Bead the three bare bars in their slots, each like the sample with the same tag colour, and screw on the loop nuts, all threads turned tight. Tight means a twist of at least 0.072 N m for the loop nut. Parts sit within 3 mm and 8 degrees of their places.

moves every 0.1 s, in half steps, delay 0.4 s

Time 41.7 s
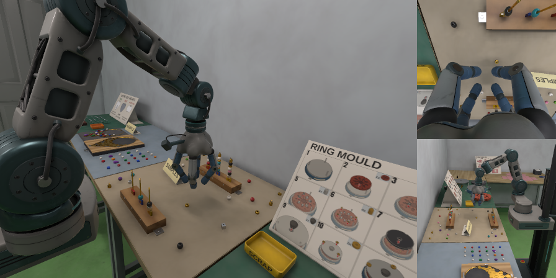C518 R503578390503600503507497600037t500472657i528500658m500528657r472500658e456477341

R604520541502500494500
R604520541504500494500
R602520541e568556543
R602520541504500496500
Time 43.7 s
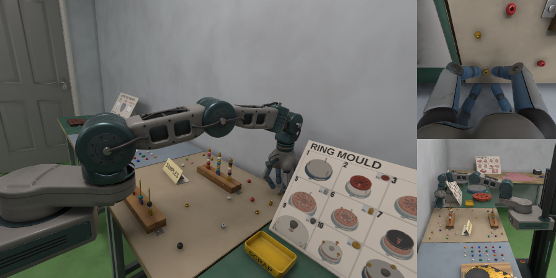C518 R583597422512599511507488599037t500472657i528500658m500528657r472500658e511526383

Rt500504500i495500500m500495500r506500500
Rt500504500m500496500
Rt500501500i498500499m500499499r502500499
R500502502t500501500i501500500m500499500r499500500
R502512502m500501500r499500500
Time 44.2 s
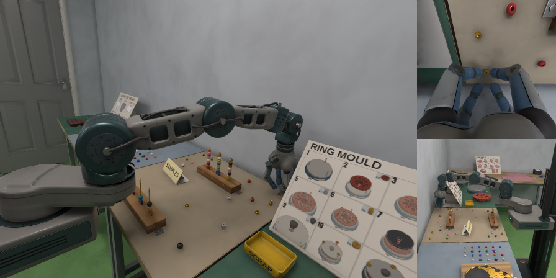C518 R583597422512599511507488599029t500475657i523500658m500524657r476500658e511526383

R502522504
R504528504
R504526504
R502518504
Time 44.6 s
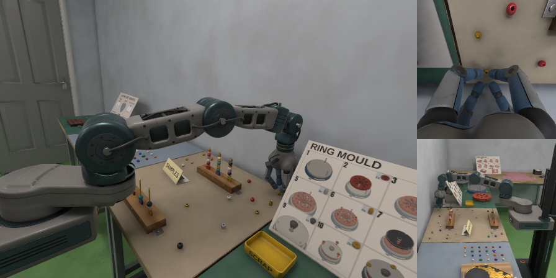C518 R583597422512599511507488599024t500478657i520500657m500521657r480500657e511526383

R502510500
hold
hold
Rt500504500i495500500m500495500r505500500
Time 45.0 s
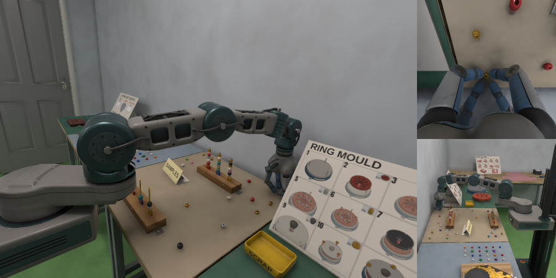C518 R584603423512599511507488599024t500479657i521500658m500522657r479500658e511530385

hold
Rt500504500i495500500m500495500r505500500
Rt500503499i495500498m500496498r505500498
Rt500509496i487500493m500487493r514500493
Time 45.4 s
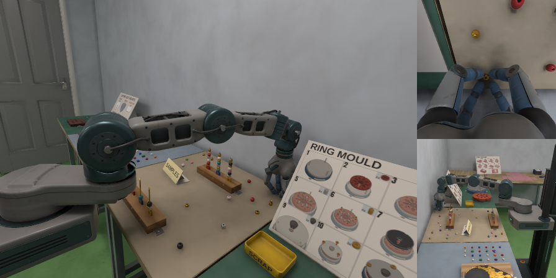C518 R584604423512599511507488599024t500479657i521500657m500522657r479500658e512531385

Rt500514493i479500488m500479488r521500488
Rt500509496i486500493m500486493r514500493
Rt500497502i503500502m500503502r498500502
Rt500501500i497500499m500497499r503500499
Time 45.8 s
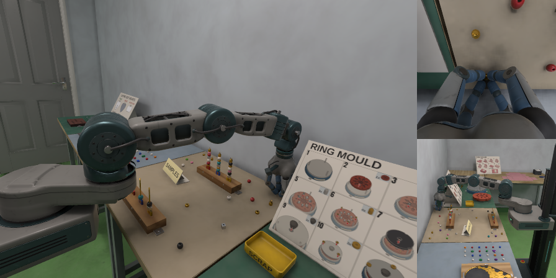C518 R584604423512599511507488599013t500484657i515500657m500516657r485500657e512531385

Rt500498501i502500501m500502501r498500501
Rt500498501i504500502m500503502r495500502
R496500502t500496501i506500502m500505502r494500502
R482500507t500497501e490484490
R465500512m500502501
R451500518
R447500522
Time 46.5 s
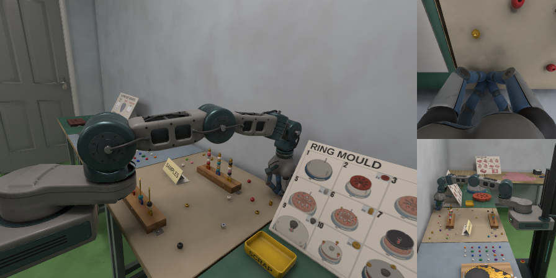C518 R584604423512599511507488599010t500486657i513500656m500514656r487500656e511530385

R455500518
R469500511
R484500505
hold
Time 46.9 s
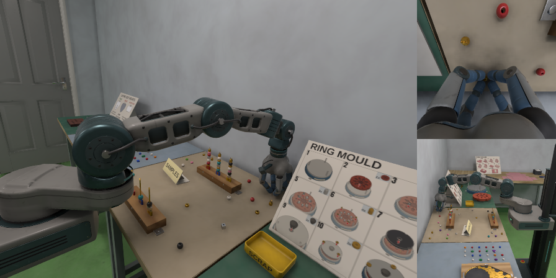C518 R578604425513599511507488599015t500483657i516500657m500517658r483500658e508525383

hold
hold
Rt500495500i505500500m500504500r496500500
R500498500t500494500
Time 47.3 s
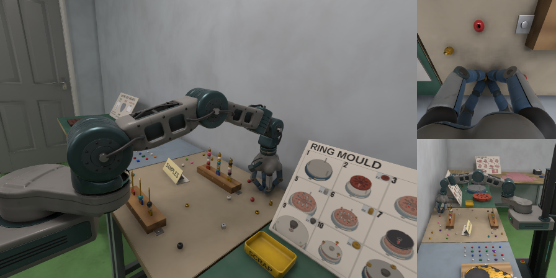C518 R571604428513599511507488599015t500483657i517500657m500517658r483500658e505520382

R500496500t500494500i504500500r496500500
R500494500t500497500
R500480500t500501500
R500460500
R498434500498502502500
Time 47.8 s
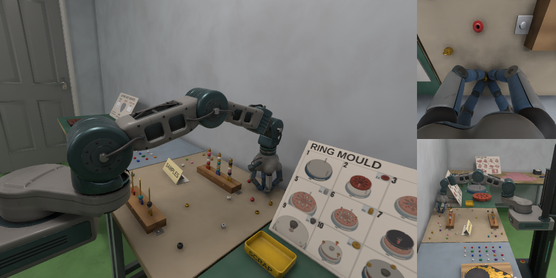C518 R571604428512599511507488599021t500480657i520500657m500519658r481500658e505520382

R494414500496504506500
R492408500494506510500
R492414498492506510500
R494432500492506510500
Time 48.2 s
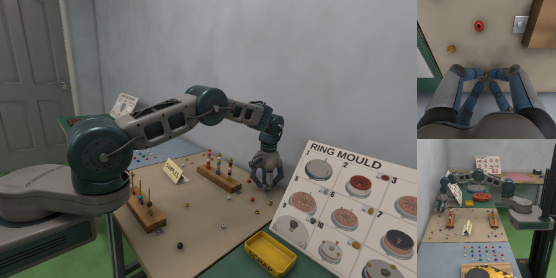C518 R571599428512599511507488599024t500478657i521500657m500521658r479500658e504517382

R496450500492506510500
R498472500492506510500
R498486500494506510500
R498496500496504506500
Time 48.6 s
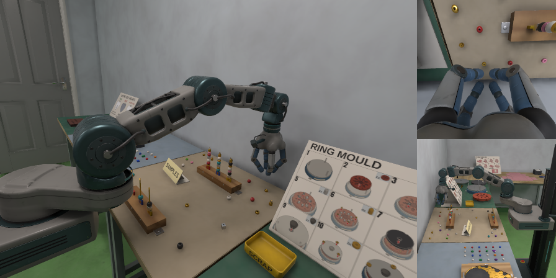C518 R569579427507600506511493599023t500479657i521500657m500521658r479500658e504512386

hold
hold
R500500500
Rt500499501i501500501m500501500r499500500
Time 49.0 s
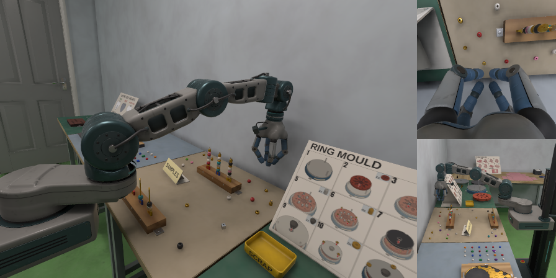C518 R568574427501600501515499599023t500479657i521500657m500521658r479500658e505515391

Rt500489504i514500505m500511503r485500505
Rt500466507i546500507m500534507r451500506
Rt500448504i583500492m500554504r427500497
Rt500448498i584500480m500561497r420500482
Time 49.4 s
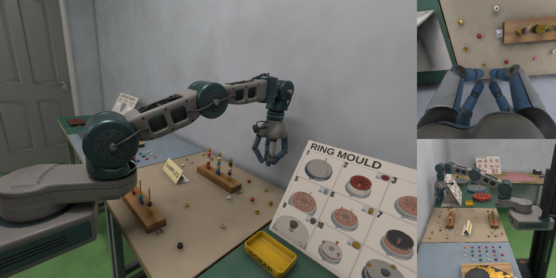C518 R568573427500600500516499599023t500479657i521500657m500521658r479500658e505516392

Rt500459493i562500474m500545493r445500481
Rt500477494r470500485
Ri514500489r486500490
Ri505500496r488500490
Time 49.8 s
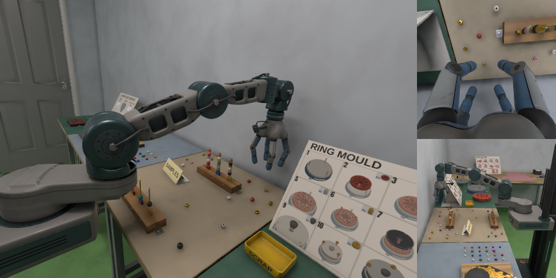C518 R568573427500600500516500599082t500448664i561500665m500549664r440500665e505516392

R498498500t500505500i503500498m500495500
R482492493t500512500m500488500r494500495e491478478
R461486484e474448459
R441486473t500510499m500490499e460428448
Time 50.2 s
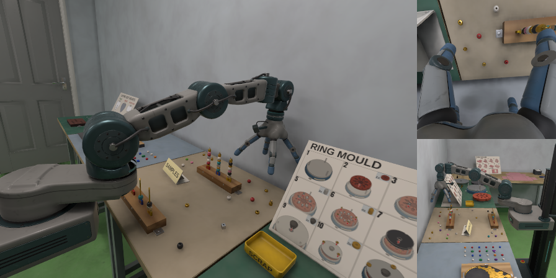C518 R568573427500600500516500599160t500407658i621500640m500592658r385500645e505516392

R429488471t500511499m500490499
R425492470t500511500m500489500
R425494468500500502500t500512500m500488500
R425496470t500513500m500488500
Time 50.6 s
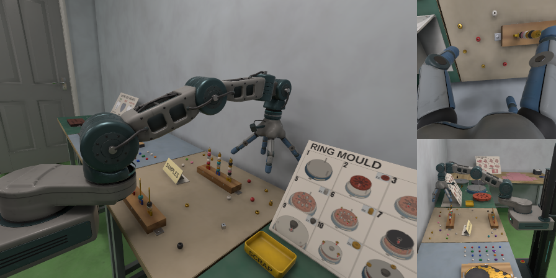C518 R564572426501600500516500599147t500417658i624500638m500583658r376500638e503511387

R425496472t500512500m500488500
R425496470t500512500m500488500
R427498469t500512500m500488500
R427502471t500512500m500488500
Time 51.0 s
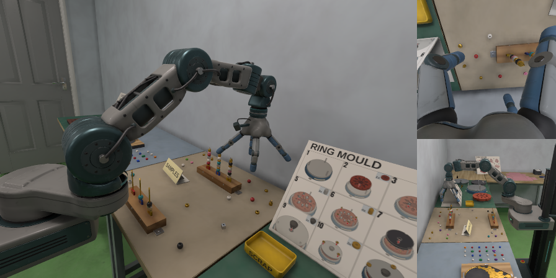C518 R549570419501600500516499599122t500430657i624500638m500571658r376500638e491496376

R427506471t500512492m500488500
R427510471t500512483m500488491
R429516471t500513474m500488482
R431524473t500512478m500487473
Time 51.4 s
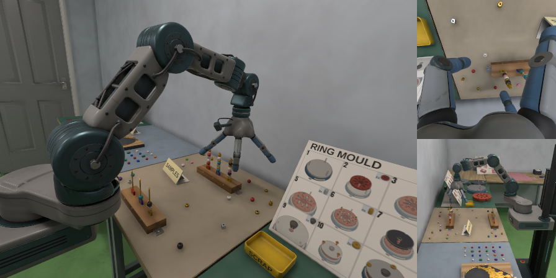C518 R531570412501600500516499599089t500448657i624500638m500556658r376500638e478485364

R433530475t500511486m500488477
R437538475t500510495m500489485
R441544475m500490493e477500481
R447552477t500505500m500493498
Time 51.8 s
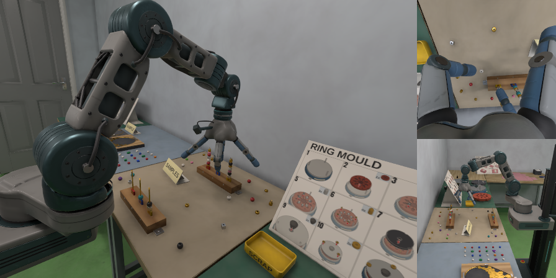C518 R518572407501600500516500599061t500462641i624500638m500542651r376500638e471481358

R451558480t500503499m500494499
R461564486t500501500m500497500
R471568489t500503498i499500501m500497497r502500502
R482562491t500501500i499500500m500498500r500500501
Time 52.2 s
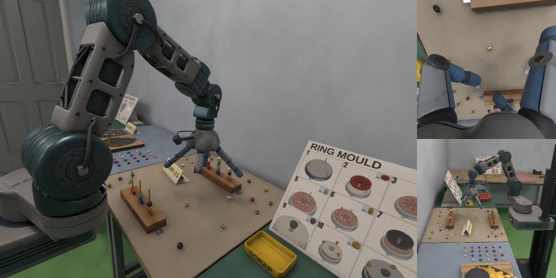C518 R503582401501600500516500599032t500476628i624500638m500527628r376500638e463479353

R490550496t500502499i499500501m500497498r502500502
R496532500t500503498i495500504m500494497r505500505
R500518500t500500501i501500499m500500501r499500499
Rm500501502r498500498
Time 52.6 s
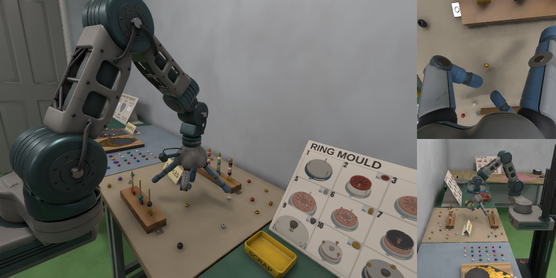C518 R496594398500600500516500599026t500478627i624500638m500523627r376500638e463480355

R500502500
hold
R500500500
hold
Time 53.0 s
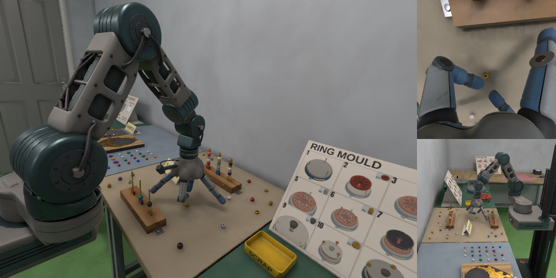C518 R494602397500600500516500599019t500481626i621500641m500519625r379500641e466483358

hold
R500520500
R500538500
R500544500
R500538500e513522515
R500526500e508518508
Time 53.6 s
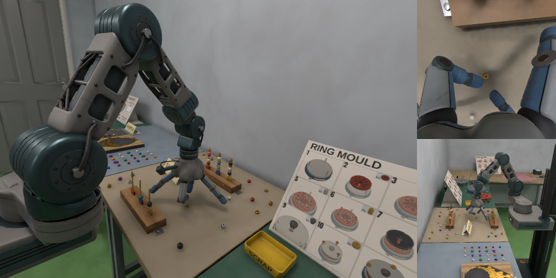C518 R494602397500600500516500599023t500479628i624500638m500521627r376500638e466483358

R500514500i499500501
Ri498500502r502500502
Ri498500502r503500503
Ri497500503r504500504
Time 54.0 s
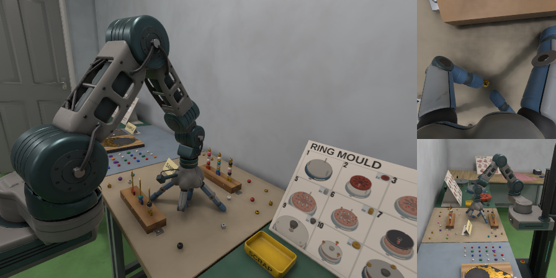C518 R494610397500600500516500599023t500479628i624500637m500521627r375500637e469487363

Rr505500505
Rt500505500i496500504m500495500
Ri496500504r504500503
Rt500505500m500495500r503500503
Rt500505500i496500504m500495500
Rt500505500m500495500
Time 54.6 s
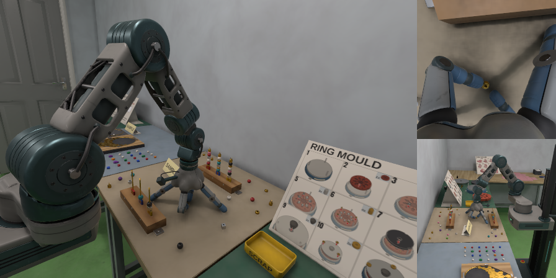C518 R495611398500600500516500599023t500479628i628500634m500521627r373500635e469488363

Rt500505500m500495500
R500508498t500505500m500495500
Rt500501499m500499499
Rt500502497i494500506m500497496r505500505
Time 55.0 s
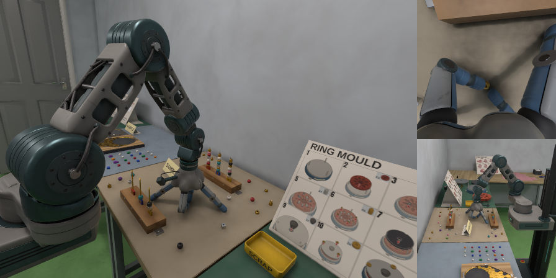C518 R495611398500600500516500599012t500485628i628500634m500516627r372500635e469488363

Rr507500507
hold
Ri493500507m500496497
hold
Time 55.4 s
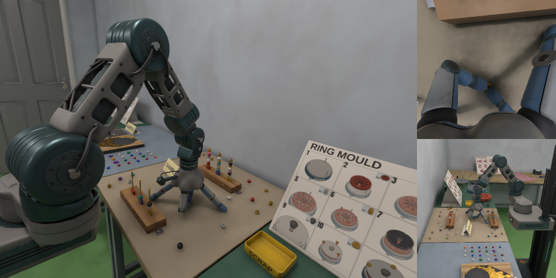C518 R495611397500600501516499599006t500489629i627500635m500513629r373500635e469488363

hold
R498502498
R498494498
R498486500i493500507m500495496r507500507
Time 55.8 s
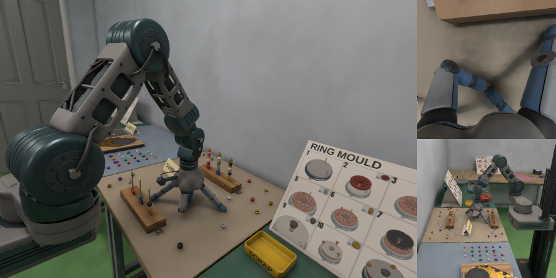C518 R495611398501600501516499599006t500488627i627500635m500514627r374500636e469488363

R500478500i493500507r507500506
R500460500i492500506r508500506
R498438500i492500506r507500505
R490416500500498500500i493500505r507500505
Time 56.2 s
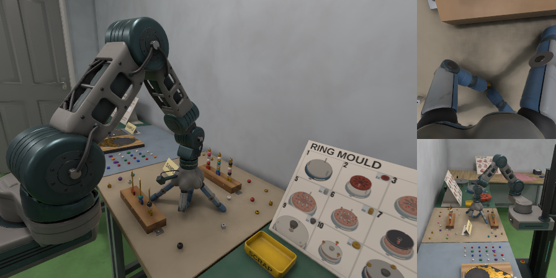C518 R494610397500600500516500599006t500488627i624500638m500513627r377500639e469487362

R480402501i493500505r507500505
R464400504498496502500i493500505r507500505
R446406505498496502500i493500505r507500505
R424424506500496502500i493500504r507500504
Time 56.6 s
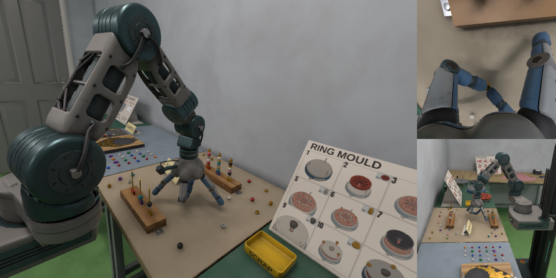C518 R494597397501600501516499599006t500488628i614500647m500513627r387500647e463481355

R406444508500496500500
R395468509498496500500i498500501r501500501
R389488511498496502500i497500501r502500501
R391506511e482498493
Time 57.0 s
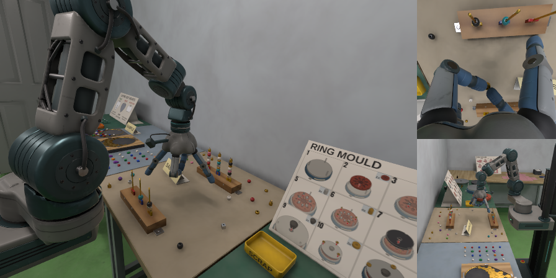C518 R485579398501600501514499599006t500488628i607500652m500513627r394500652e455475347

R397518509500496502500i497500502r499500499e486500505
R418526506500496502500i496500502r500500499
R444526505500496502500r501500500
R470522503i499500500r503500502
